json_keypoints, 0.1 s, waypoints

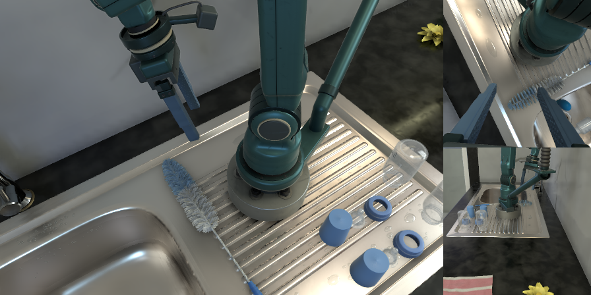R 131 38 147, -25 -10 -96, -64 76 8, 66. Camera -150 290 546, 40 -46 -79, -79 -61 -5
{"arm": {"points": [160.7, 50.0, 263.0, 158.7, 4.8, 143.9, 103.5, 70.4, 150.9]}}

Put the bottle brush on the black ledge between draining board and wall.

{"arm": {"points": [156.7, 51.5, 249.9, 139.0, 12.0, 130.0, 103.4, 89.6, 140.6]}}
